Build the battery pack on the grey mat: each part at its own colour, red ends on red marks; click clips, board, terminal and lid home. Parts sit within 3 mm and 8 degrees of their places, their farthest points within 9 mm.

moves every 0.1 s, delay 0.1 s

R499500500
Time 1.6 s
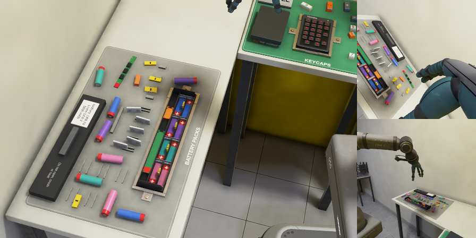C553 R537684461500600500400500506081t513490603i518589604m503590605e610636399

Rm500499500
Ri498500500m500484499
Ri496500500m500463488
Ri496500500m501453468
Ri497500500m502465463
hold
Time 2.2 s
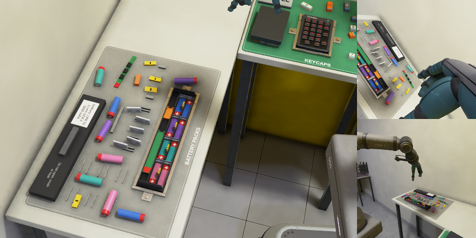C553 R537684461500600500400500506063t513490603i514589604m504541577e610636399

hold
Rm500499494
Rm500500496
Rm500500497 B505499499
B517496496
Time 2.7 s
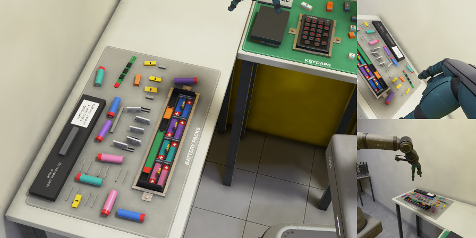C553 R537684461500600500400500506061t513489603i513589604m505536563e609636399

B532492492
B545489489
B552487488
B552487488
B545489489
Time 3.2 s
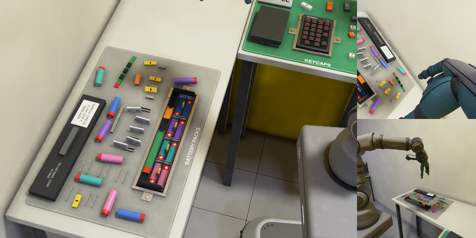C553 R517684471500600500400500509061t513489603i513589604m505536563e587636407

B532492492
B516496496
hold
hold
hold
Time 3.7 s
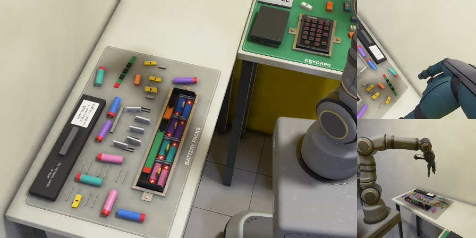C553 R510684475500600500401500511061t513489603i513589604m505536563e579636410

hold
hold
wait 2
R499504500e500504500
R499511500e500511500
R499520500e500520500
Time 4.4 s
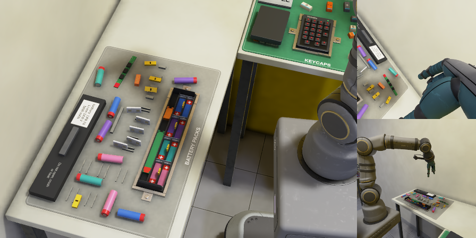C553 R510685475500600500401500511061t513489603i513589604m505536563e579636410

R500529500e500526500
R500534500e500529500
R500534501e500530500
R499533501e500530500
R499529501e500530500
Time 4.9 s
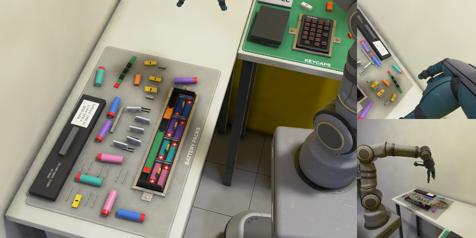C553 R510697475500600500401500511061t513489603i513589604m505536563e579647410

R499523500e500530500
hold
hold
hold
hold
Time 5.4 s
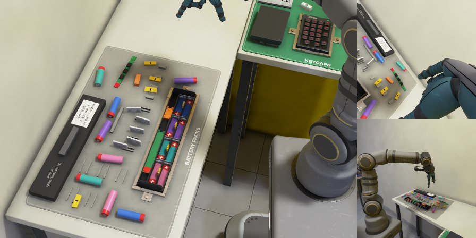C553 R510703475500600500401500511061t513489603i513589604m505536563e579654410

R499502500
R495506496499501500500t500506501i500495501
R490512490499502500500t500511501i500489501
R483520482498503500500t500512501i500487501
R477527476498504500500t500512500i500487500
R470535469497504500500t500504500i500496500
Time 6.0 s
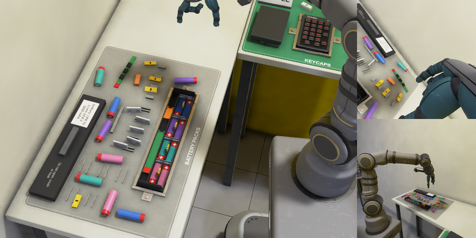C553 R507707472500600499401500513043t513501605i513576605m505536563e580654409

R465541463497505500500t500516500i500485500m500500498
R462545459497505501500t500504500i500497500m500500499
R461546457497505501500t500511499i500489499m500500499
R461547457497505501500t500497500i500504500m500500501
R460547457496505501500
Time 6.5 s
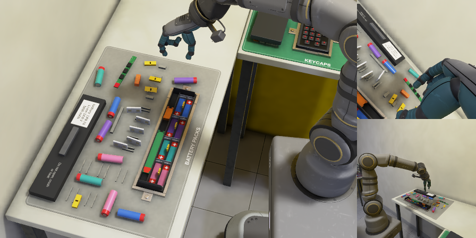C553 R493722458499600495402500519024t513513604i513564605m505536562e577655410

R460547457496505501500
R460547457497505501500
R460547456497505501500
R461545457497505501500
R462534458497505501500
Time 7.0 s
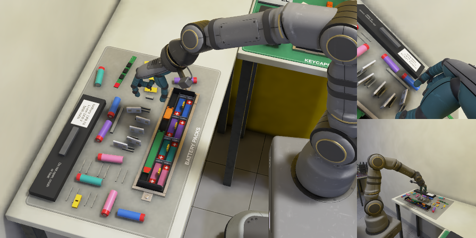C553 R478741442498600491403500526032t513509605i513569606m505536562e566657414

R464521461497505502500
R470512467497504502500
R477508474498503501500
R485506484498502501500
hold
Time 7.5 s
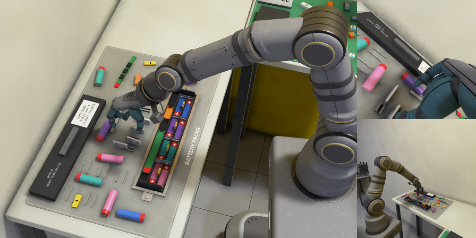C553 R466748428496599487405500531032t513509605i513569606m505536562e556660413

hold
hold
hold
hold
R499511498t500502500i500498500
R498522496t500505500i500496500
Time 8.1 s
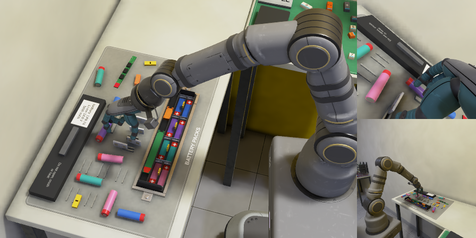C553 R464749427495599487405500532032t513509605i513569606m505536562e556660413

R498525496500500499500i500495500
R498521497t500505500i500495500
Rt500504500i500495500
Rt500504500i500495500
R500502500t500504500i500494500
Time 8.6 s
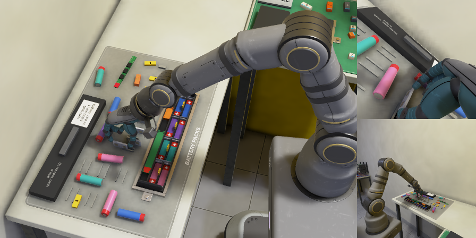C553 R463756426496599487405500532022t513515605i513562606m505536562e552662413

Rt500502499i500497499
Rt501508498i501491498m500500498
Rt501515497i502486497m500500497
Rt501517496i502484496
Rm500500497
Rt501517496i501484495
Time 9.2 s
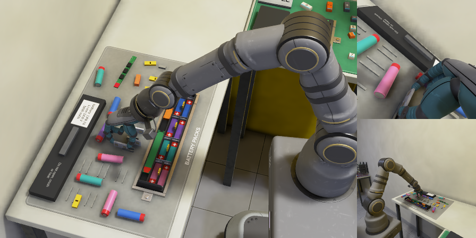C553 R464757426496599487405500532019t513517604i513560605m505536560e551662413

Ri501483496m500500497
hold
R500494501
R501486500m500500498
R503478496
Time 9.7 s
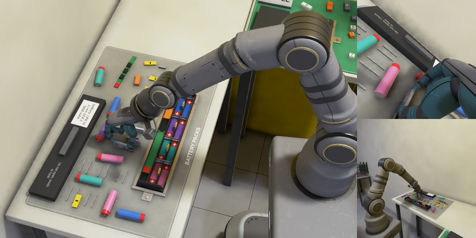C553 R464756426496599487405501532019t513517604i512560605m505536556e552662413

R508473490499499501500
R519476476m500501498
R530481464498499501500
R538489453498499500500
R542495449498499500500
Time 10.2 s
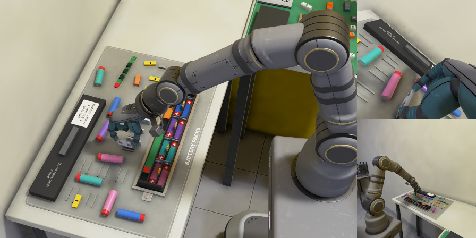C553 R469748418495599485405500531019t513517604i512560605m505537553e563657408

R540500452498499500500
R535504457497499500500
R526509468
R518512477
R510510487
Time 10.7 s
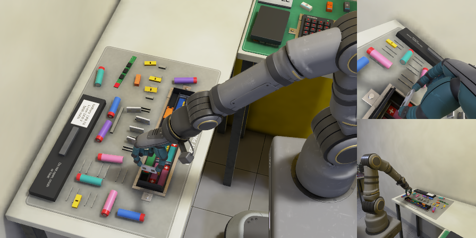C553 R483748401495598483405500530019t513517604i512560605m505537553e573655406

R505506493499499500500
Rt500516496
hold
hold
hold
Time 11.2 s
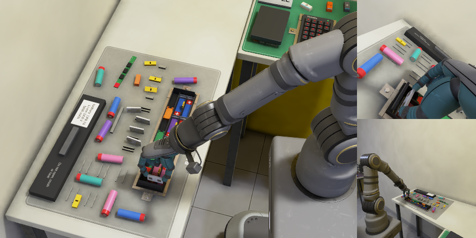C553 R485750399495598482404500529019t512517604i512560605m505537553e573655405

hold
hold
R499500501
R499500502
hold
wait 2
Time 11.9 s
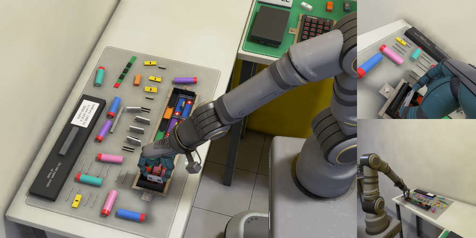C553 R485750399495598482404500529019t512517604i512560605m505537553e573655405

hold
R499505500
R499510498499500501500
R499512498
R500510498
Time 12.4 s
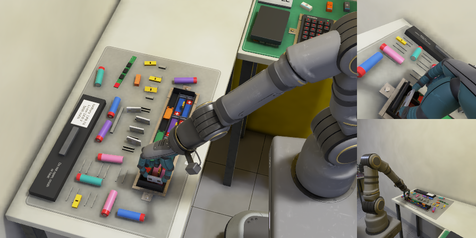C553 R484753399495598481404500529019t512517604i512560605m505537553e571655405

R500506499
hold
hold
hold
hold
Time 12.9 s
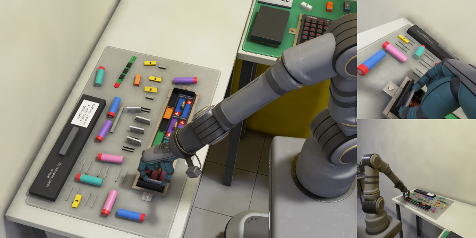C553 R484754398494598481404500529019t512517604i512560605m505537553e570655405

hold
R499501501499500499500
R499502501498500498500
R499504501497500497500
R499506501
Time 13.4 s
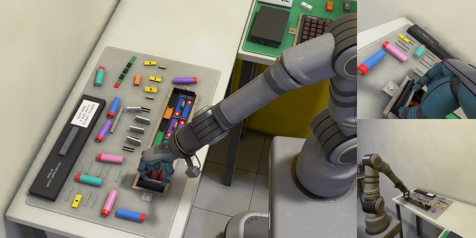C553 R484755398495598480404501529019t512517604i512560605m505537553e570655405

R499507501
R500507500
R500505500
R500504500500500500500
hold
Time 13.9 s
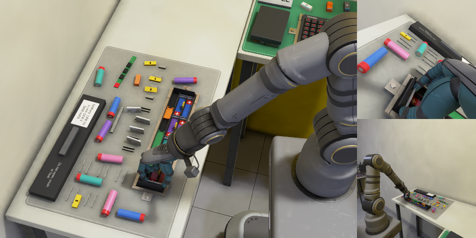C553 R484756398496598479404503529019t512517604i512560605m505537553e568656405

hold
hold
hold
R500501501t500512498i502488497
R500500501t500504499i501496499
R500499500t500499500i500501500
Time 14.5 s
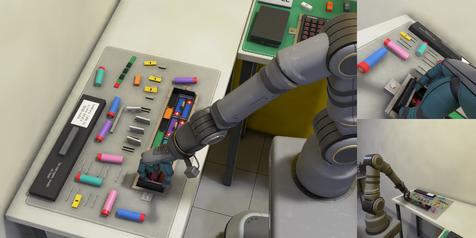C553 R484756398496598479404503529020t512516604i512560605m505537553e568656405

R500497500t500499500i500501500
R499490500t500498500i500502500
R498482502t500498500i500502500
R495477510502501500500t500495500i500507500m500500501
R491477519505502499500t500494500i500508500m500499505
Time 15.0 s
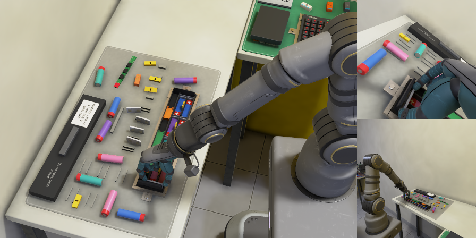C553 R484753399496598479404503529024t512513604i512563605m505537553e571655406

R486483532507503498500t500496500m500499506
R481489542508504498500t501498500m500499506
R478495550509504498500m500500504
R476497552509504498500m500500503
R478500550509504498500
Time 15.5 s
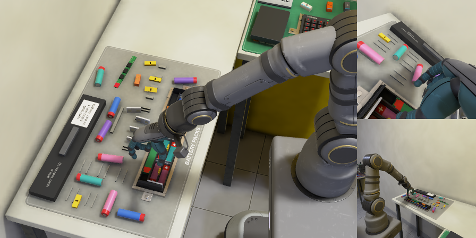C553 R478748412498599488406502533032t513509604i512570605m505536561e568656407

R480501544509505499500
R485503535508504499500
R489504525507503499500e485505505
R493503516
hold
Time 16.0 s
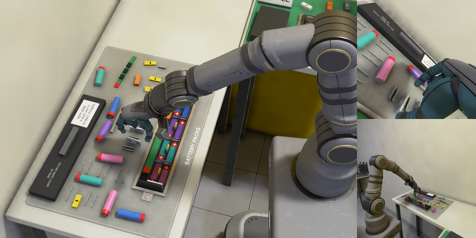C553 R472749427500600499408501538032t513509604i512570605m505536562e561658409

hold
R499501501
hold
hold
R500511500500501500500t500503500i500497500
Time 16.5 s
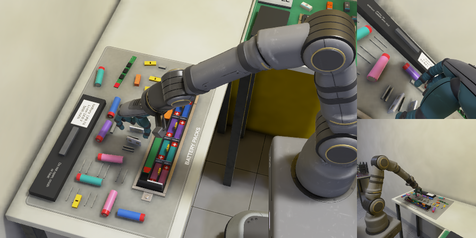C553 R471749428500600500408500539032t513509604i512570605m505536562e560658410

R500521500t500505500i500495500
R500525499t500505500i500495500
R500520500t500505500i500495500
R500512500t500504500i501495500
Rt500504500i501495500
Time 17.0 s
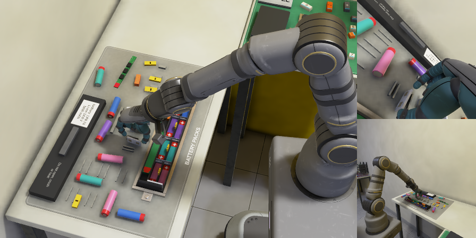C553 R471756428500600500408500539024t513514604i512564605m505536562e556660408

Rt500503500i500495500
Rt499500500i500499500
Rt500506499i500494499m500500499
Rt501513497i501488497m500500497
Rt502516497i502485496
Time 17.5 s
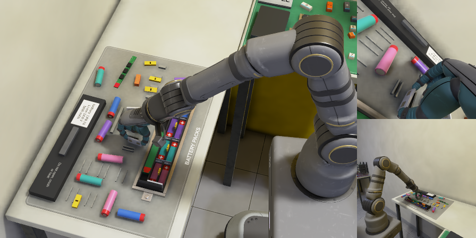C553 R471757428500600500408500539020t512516604i513561605m505536561e556660408

Rm500500497
Rt501516497i502484496m500500497
hold
R500499501m500500497
R500493501
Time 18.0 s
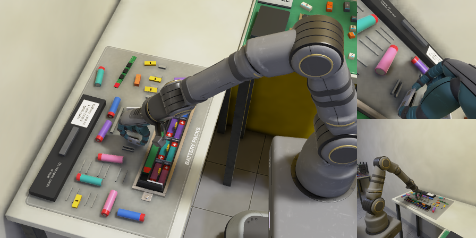C553 R471757428500600500408500539019t513517604i513560605m505536557e556660408

R500486500
R504478497499498500500m500501498
R511474492499497500500
R524476482499495500500
R537482472499494500500
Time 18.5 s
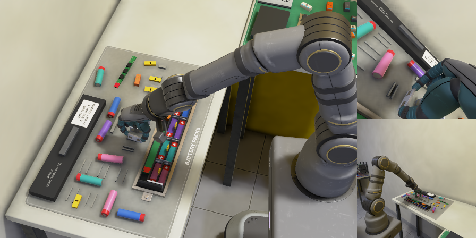C553 R473750427500600499407500538019t513517604i513560605m505537554e563657409

R543493468499494500500
R541503469498494500500
R531512477498495500500
R520517484499496500500
R511514492499497499500
